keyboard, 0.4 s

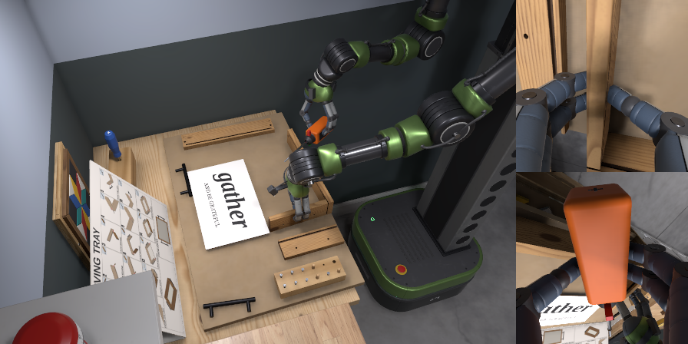R 163 951 964, 3 90 -44, 79 -29 -54, 35, tips 0 -25 144, 12 27 146, -12 27 146. L 89 1037 710, 5 98 -19, -29 19 94, 8, tips 0 11 142, 12 -14 147, -12 -14 147. Base. Camera 1951, -2 77 64, 100 3 0

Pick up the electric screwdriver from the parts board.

R> d88 f18 s18 k2 e11 l5 x15 L> x8
